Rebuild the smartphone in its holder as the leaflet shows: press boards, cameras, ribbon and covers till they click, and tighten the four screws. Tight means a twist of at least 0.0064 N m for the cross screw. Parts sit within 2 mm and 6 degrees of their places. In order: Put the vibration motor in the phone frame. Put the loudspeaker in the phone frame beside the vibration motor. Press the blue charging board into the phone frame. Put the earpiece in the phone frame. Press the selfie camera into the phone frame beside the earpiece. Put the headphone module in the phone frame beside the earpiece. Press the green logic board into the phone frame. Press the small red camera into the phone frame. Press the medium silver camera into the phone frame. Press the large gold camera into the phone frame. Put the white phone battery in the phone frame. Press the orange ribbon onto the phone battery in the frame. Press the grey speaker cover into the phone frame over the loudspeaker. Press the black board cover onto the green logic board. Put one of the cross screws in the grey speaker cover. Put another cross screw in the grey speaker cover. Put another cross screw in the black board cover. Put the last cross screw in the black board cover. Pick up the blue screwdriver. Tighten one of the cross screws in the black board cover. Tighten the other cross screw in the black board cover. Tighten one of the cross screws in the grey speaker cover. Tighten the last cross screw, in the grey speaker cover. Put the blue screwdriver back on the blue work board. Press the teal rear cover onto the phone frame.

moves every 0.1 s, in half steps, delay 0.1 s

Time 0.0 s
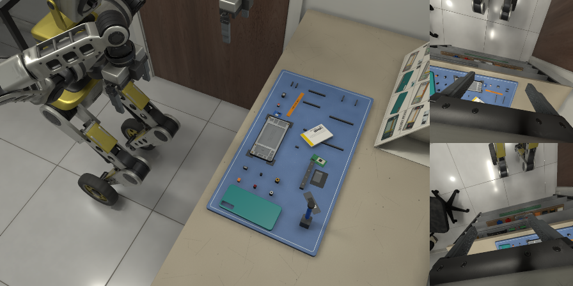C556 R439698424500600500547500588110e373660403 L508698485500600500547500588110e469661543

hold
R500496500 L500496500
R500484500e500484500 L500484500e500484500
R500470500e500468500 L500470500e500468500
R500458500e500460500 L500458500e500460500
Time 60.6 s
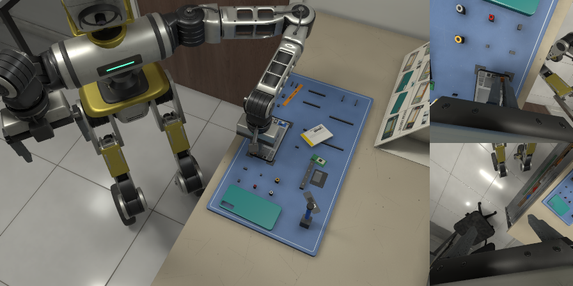C556 R413668365500600500592500540110e348631390 L521754415500600500410500544007e550689479

hold
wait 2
L500500500500502500500
hold
hold
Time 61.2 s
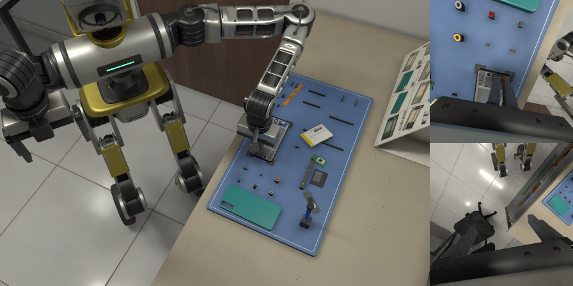C556 R413668365500600500592500540110e348631390 L521754415500600500411500545007e550689480

hold
L500506500
L500510500500502500500
L500508500
hold
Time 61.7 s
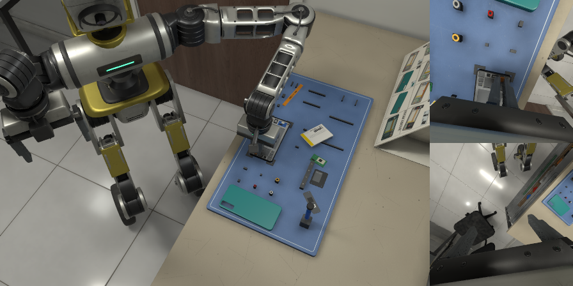C556 R413668365500600500592500540110e348631390 L521755415500600500411500546007e550689480

hold
hold
L500500498500500500506
hold
L500500500
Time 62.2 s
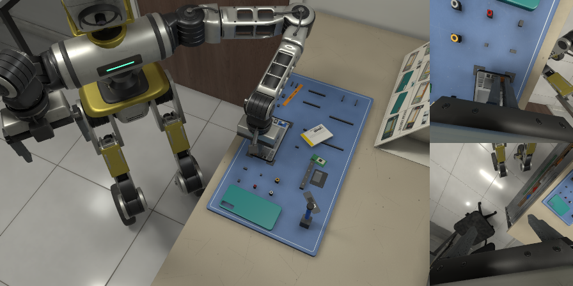C556 R413668365500600500592500540110e348631390 L521756415500600500411500546009e550690480

hold
L500498500
L500494500
L500492500
L502496498
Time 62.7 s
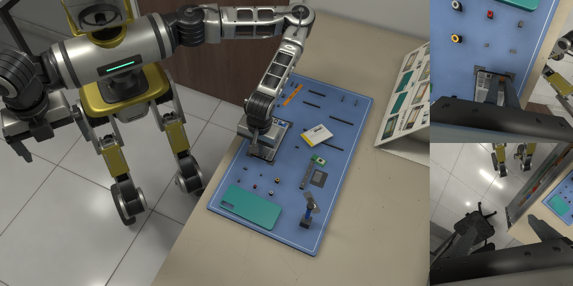C556 R413668365500600500592500540110e348631390 L521755415500600500411500546013e550689480

hold
hold
L500500500500500500487
hold
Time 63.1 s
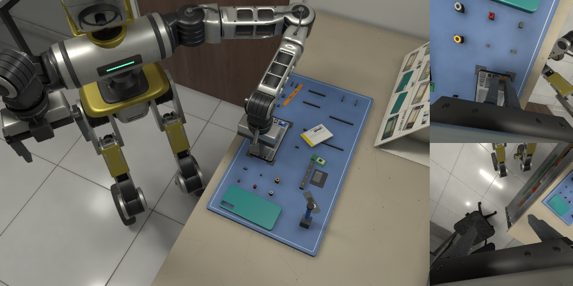C556 R413668365500600500592500540110e348631390 L521755415500600500411500546013e550689480

hold
hold
L500502500
L500504500
L500506500
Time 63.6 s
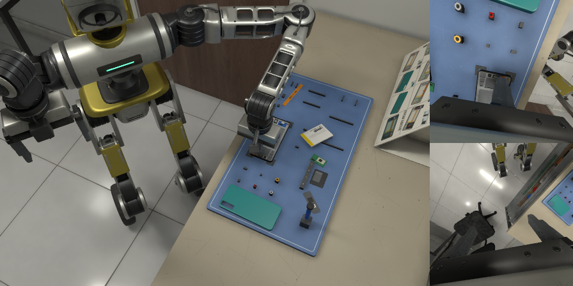C556 R413668365500600500592500540110e348631390 L521755415500600500411500546000e550689480

L500506500
L500506500
L500506500
hold
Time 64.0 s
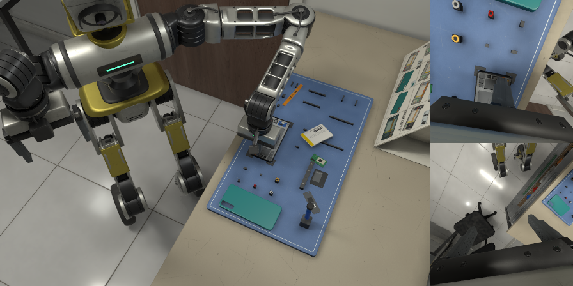C556 R413668365500600500592500540110e348631390 L521756415500600500411500546000e550690479

hold
hold
hold
hold
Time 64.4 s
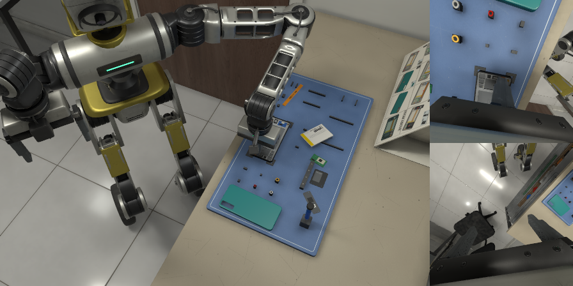C556 R413668365500600500592500540110e348631390 L521756415500600500411500546000e550690479

hold
hold
L500494500
L502482500500496500540
L511480498500478500540
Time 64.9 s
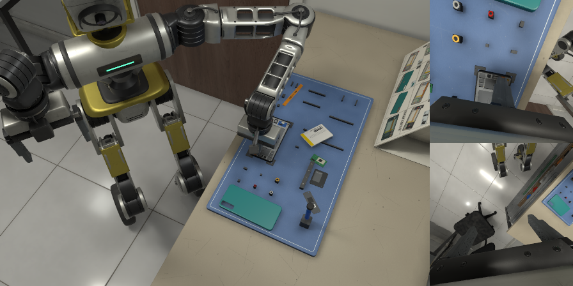C556 R413668365500600500592500540110e348631390 L521755415500600500411500545000e550690480

L523486496500456500540e501490506
L536494493500434500517e500490508
L544498492500418500500
L546500492500410500500
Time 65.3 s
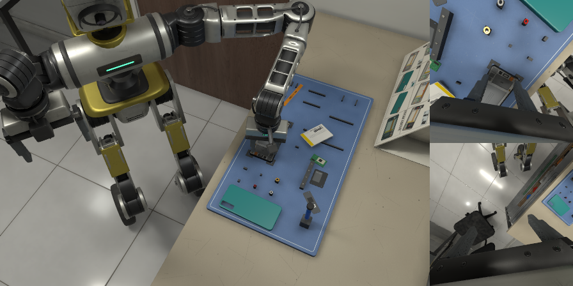C556 R413668365500600500592500540110e348631390 L527752413500600500400500507054e550688481

L546500492500410500500
L548500493500410500500
L548500493500410500500
L547500490500410500500
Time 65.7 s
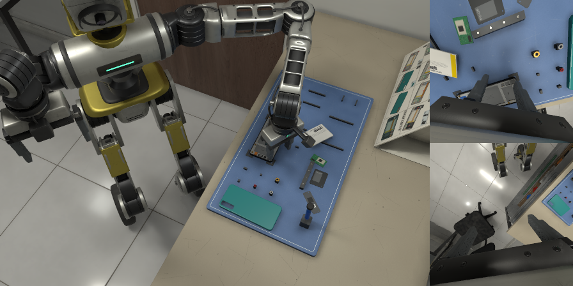C556 R413668365500600500592500540110e348631390 L538752412499600500419500441054e550688482

L547500490500410500500
L546500492500410498500e501496492
L548500493500410498500e501494494
L549498491500410500500e500500492
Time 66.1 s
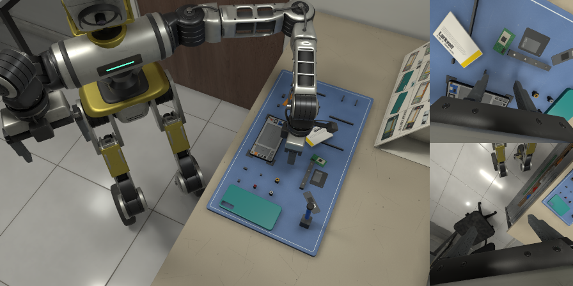C556 R413668365500600500592500540110e348631390 L548752410500600500476500403054e550688482

L546500492500410500500e502498490
L546502492500410500500
L547500490500412500500
L540500493500422500500
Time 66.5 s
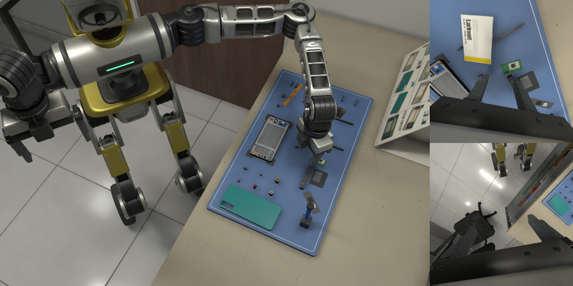C556 R413668365500600500592500540110e348631390 L559752408499600500544500410054e550688480

L531500496500438498500
L523504496500458498500
L515508497500474500500
L506506499500486500500
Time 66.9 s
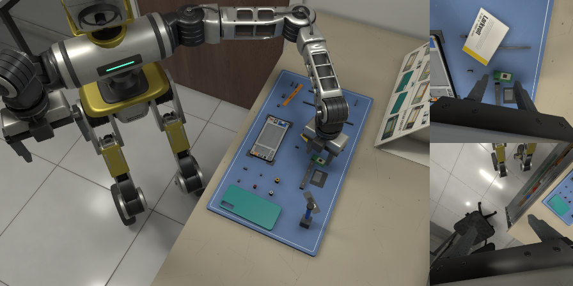C556 R413668365500600500592500540110e348631390 L566753407500600500577500436054e550688477

L502502500
hold
hold
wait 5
L500508500
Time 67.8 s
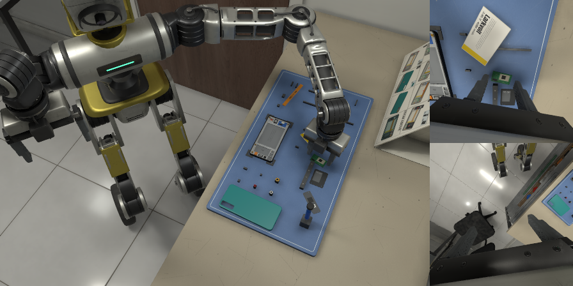C556 R413668365500600500592500540110e348631390 L566754407500600500579500439054e550689477

L500514500
L500516500500502500500
L500516500
L500514500
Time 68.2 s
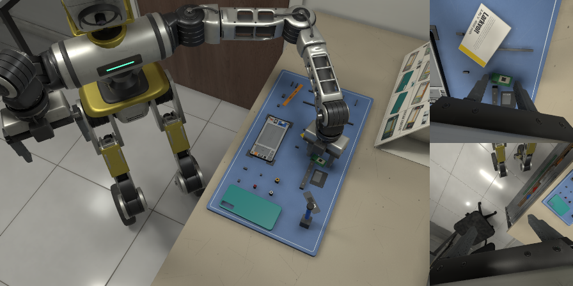C556 R413668365500600500592500540110e348631390 L566756407500600500579500439054e550689477

L500508500
L500504500
L500502500500500500497
hold
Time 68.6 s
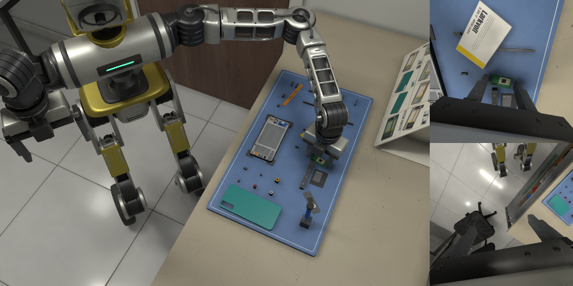C556 R413668365500600500592500540110e348631390 L566758407500600500579500439053e550690476

L500502500500500500497
hold
L500502500500500500497
hold
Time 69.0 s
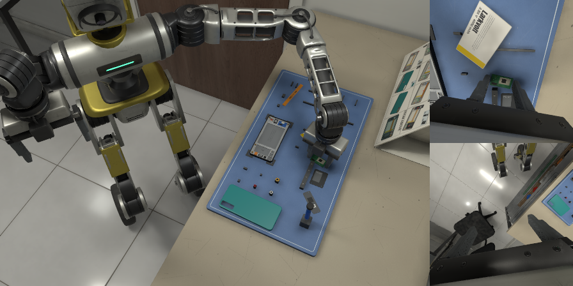C556 R413668365500600500592500540110e348631390 L566758407500600500579500438045e550690476

L500502500500500500497
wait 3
L500484500
L498468500500504500500
L490470500498520500500
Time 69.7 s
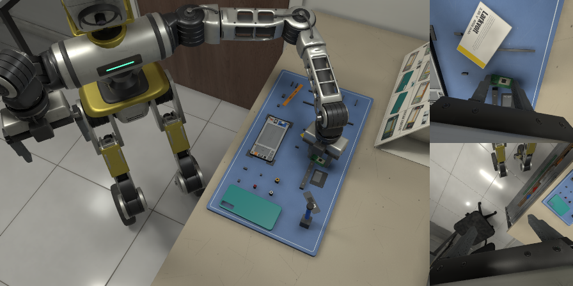C556 R413668365500600500592500540110e348631390 L566757407500600500579500438044e550689477

L479484504500542500500
L470492509500566500500
L462498509500582500500
L457500510500588500500
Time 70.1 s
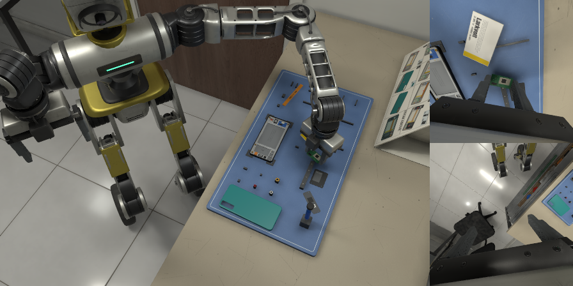C556 R413668365500600500592500540110e348631390 L562752408500600499556500417044e550689479

L455500510500590500500
L455500510502590500500e500494508
L457500510502590500500e500492508
L457500510500590502500
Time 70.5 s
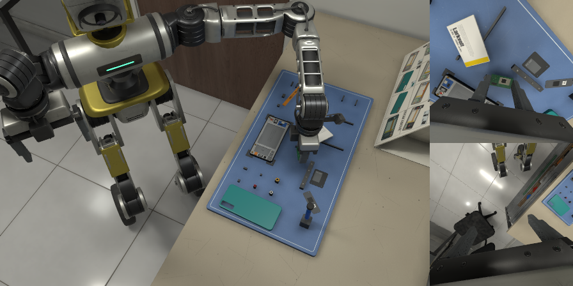C556 R413668365500600500592500540110e348631390 L552752410500600500490500400044e550688482

L457502510500590502500
L457500510500590500500
L457500510500592500500
L457500510500590500500
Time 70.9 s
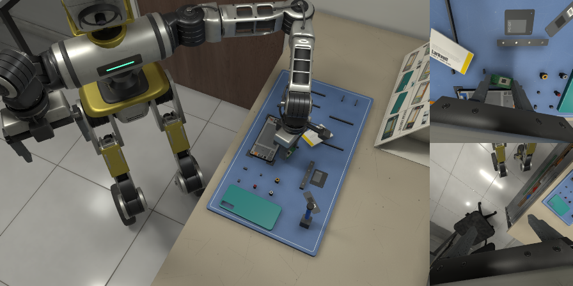C556 R413668365500600500592500540110e348631390 L542752412500600500429500430044e550688484

L457500510500590500500
L457500510500590500500
L458500508500588502500
L464502507500576502500e501494494
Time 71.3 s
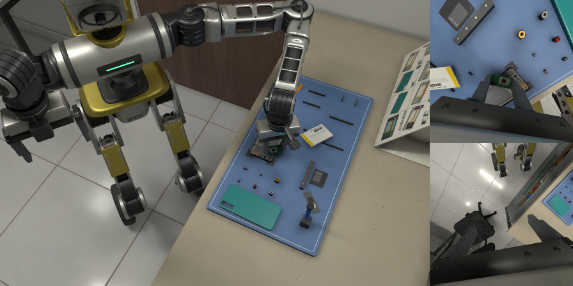C556 R413668365500600500592500540110e348631390 L533752415500600500400500493044e550689484

L470506507500562500500
L479508504500542500500
L487510504502526500500
L494508501500512500500
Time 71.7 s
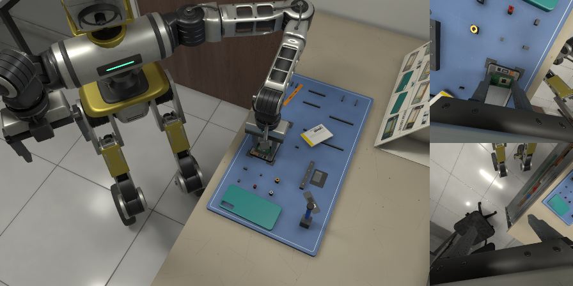C556 R413668365500600500592500540110e348631390 L526753416500600500408500540044e550688483

L498504502500504500500
hold
L500500500
hold
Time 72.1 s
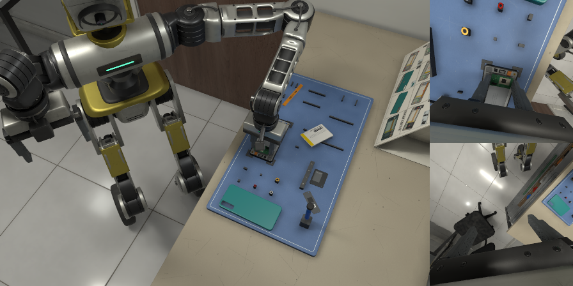C556 R413668365500600500592500540110e348631390 L525754416500600501411500545044e550688483

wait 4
L500504500
L500508500
L500508500500498500500
hold
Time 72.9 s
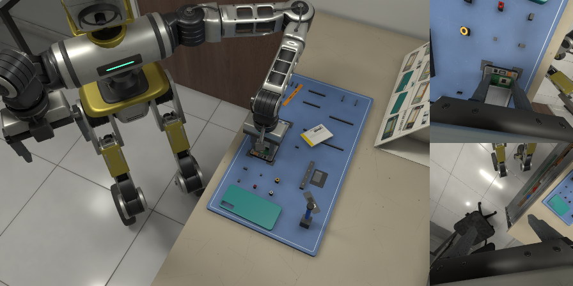C556 R413668365500600500592500540110e348631390 L525755416500600501411500545044e550689483

hold
hold
L500500500500500500505
hold
hold
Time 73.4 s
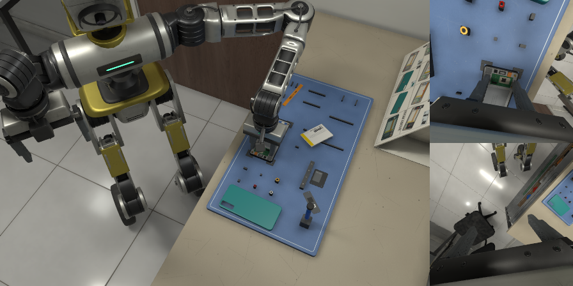C556 R413668365500600500592500540110e348631390 L525756416500600501410500544049e550689483

hold
hold
L500496500
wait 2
L500498500500500500460
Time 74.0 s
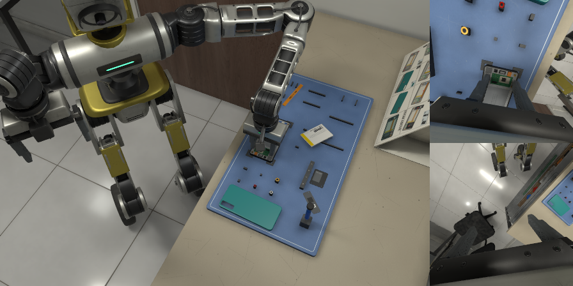C556 R413668365500600500592500540110e348631390 L525755416500600501410500544049e550689483

L500498500500500500460
L500500500500500500460
L500500500500500500487
L500502500
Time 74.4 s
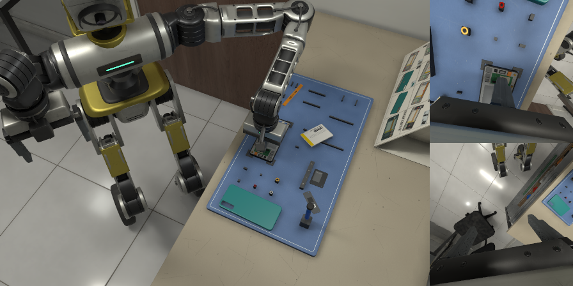C556 R413668365500600500592500540110e348631390 L525755416500600501410500544000e550689483

L500506500
L500508500
L500510500
L500510500
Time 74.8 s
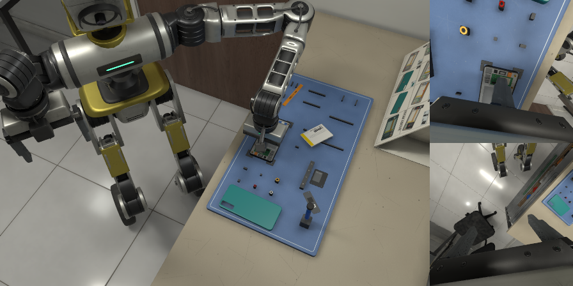C556 R413668365500600500592500540110e348631390 L525756416500600501410500544000e550689483

L500510500
L500512502
L500512502
hold
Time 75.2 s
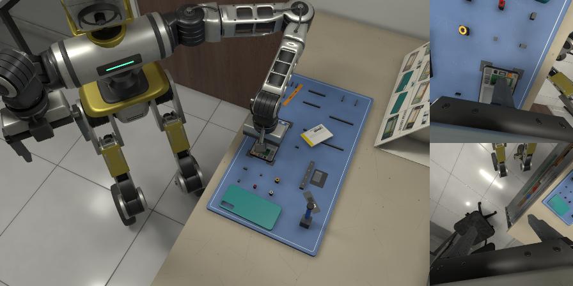C556 R413668365500600500592500540110e348631390 L525757416500600500410500544000e550689483

hold
hold
hold
hold
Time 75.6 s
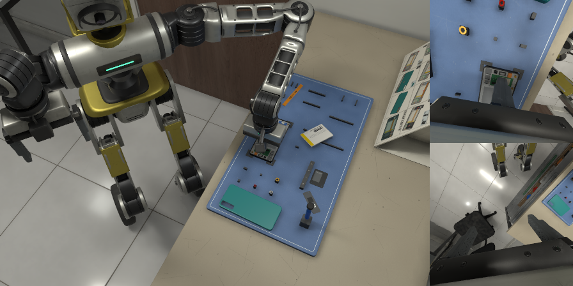C556 R413668365500600500592500540110e348631390 L525757416500600500410500544000e550689483

L500494502
L500480498500500500517
L495476481
L489482461
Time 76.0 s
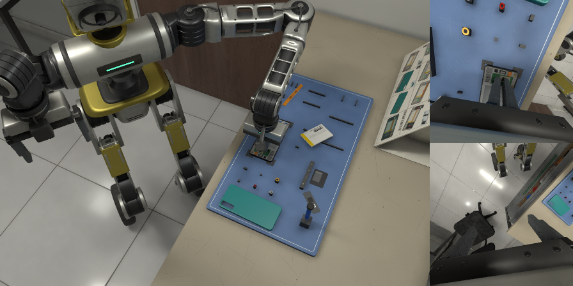C556 R413668365500600500592500540110e348631390 L525754416500600500410500544017e550689483

L485492438
L482498423
L481500419e493498417
L480500421500502500500e487496418
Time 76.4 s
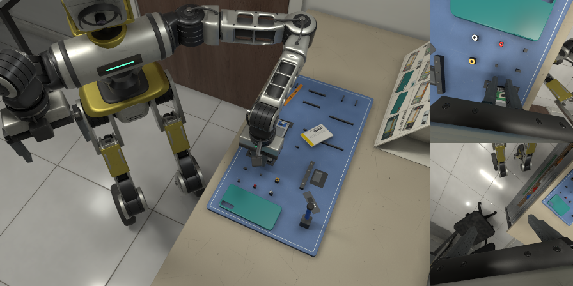C556 R413668365500600500592500540110e348631390 L521752401500600501410500544017e550689469

L482498432
L486500446
L491500464
L496500477
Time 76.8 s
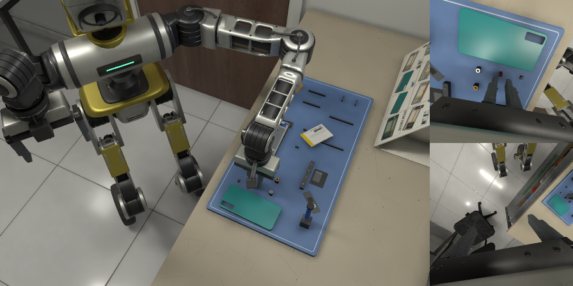C556 R413668365500600500592500540110e348631390 L518752388500600501411500545017e547689454

L498500487
hold
hold
L500500500
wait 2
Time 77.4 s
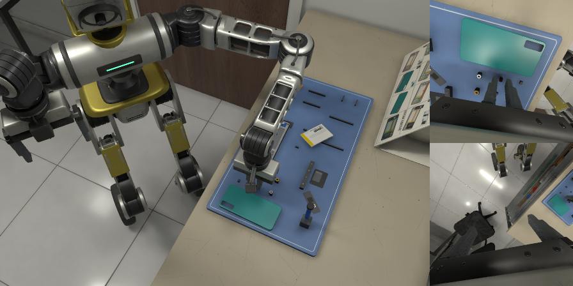C556 R413668365500600500592500540110e348631390 L518752385500600500411500545017e546689451

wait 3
L500508498500494500500
L500516498500488500500
L500516500
L500510500
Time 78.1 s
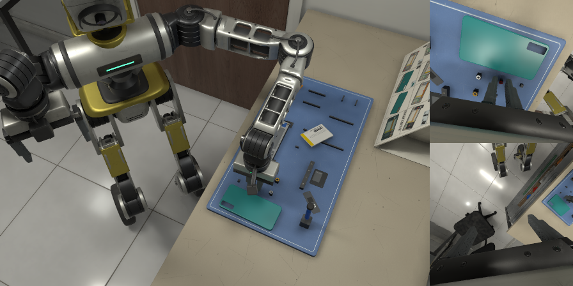C556 R413668365500600500592500540110e348631390 L518754385500600500409500541017e546690450

hold
hold
L500500500500500500497
hold
hold
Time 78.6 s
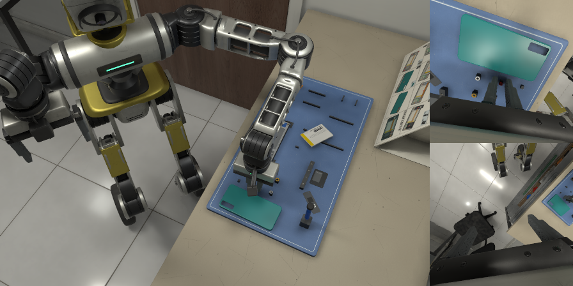C556 R413668365500600500592500540110e348631390 L518755385500600500409500540016e546690450

L500500500500500500497
hold
L500500500500500500497
hold
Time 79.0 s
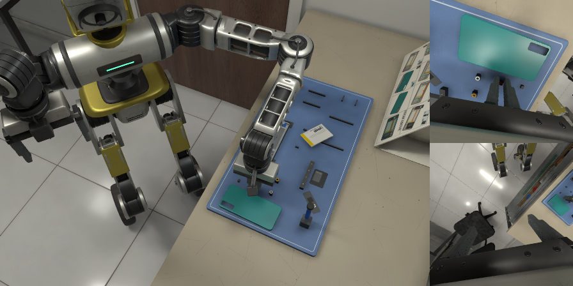C556 R413668365500600500592500540110e348631390 L518755385500600500409500540011e546690450

L500500500500500500497
hold
hold
L500492500
L501484504
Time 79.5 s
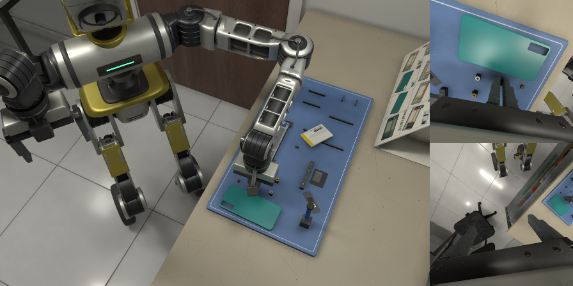C556 R413668365500600500592500540110e348631390 L518755385500600500409500540007e546690450

L511484518
L520490536
L528494554500502500500
L534498567500504500500
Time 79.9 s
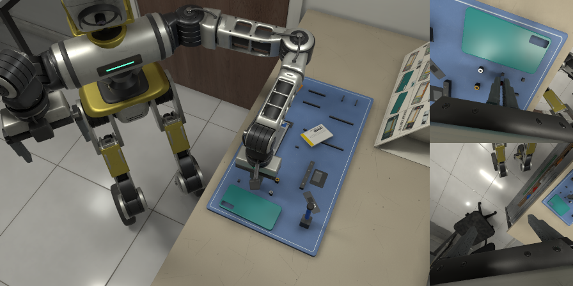C556 R413668365500600500592500540110e348631390 L520752389500600500408500540007e547689455

L537500574500504502500
L537500574500504500500
L533500563502504500500
L527502552
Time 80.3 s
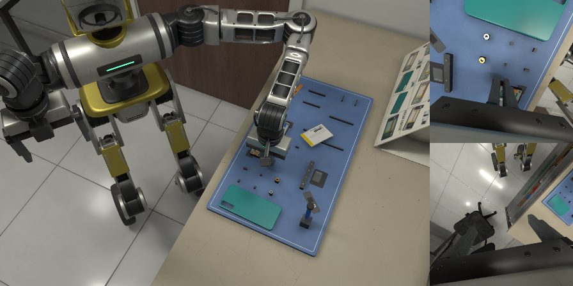C556 R413668365500600500592500540110e348631390 L528752405500600500410500543007e550689473

L518506536500502500500
L510510520
L506510509
L503506505502500500500
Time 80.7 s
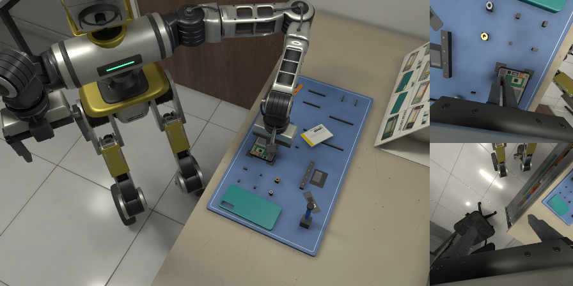C556 R413668365500600500592500540110e348631390 L532753413500600500411500545007e550689483

hold
hold
hold
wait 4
L500506500
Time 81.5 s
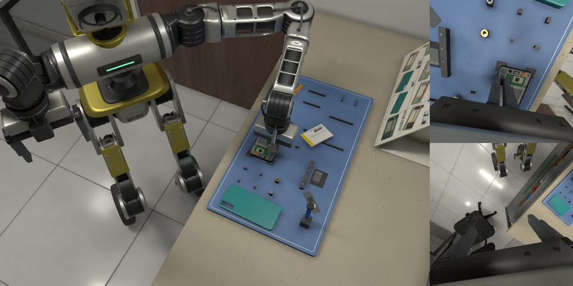C556 R413668365500600500592500540110e348631390 L532754414500600501410500545007e550689483

L500510500
L500508500
L500504500
L500502500
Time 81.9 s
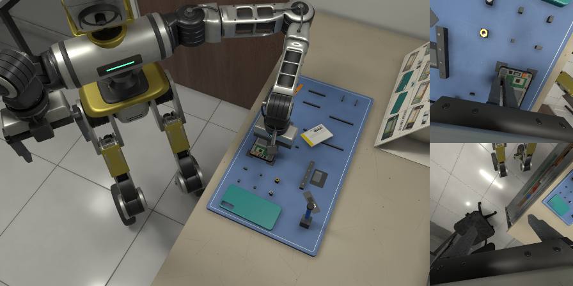C556 R413668365500600500592500540110e348631390 L533755414500600501411500545007e550689483

hold
hold
L500500500500500500506
hold
hold
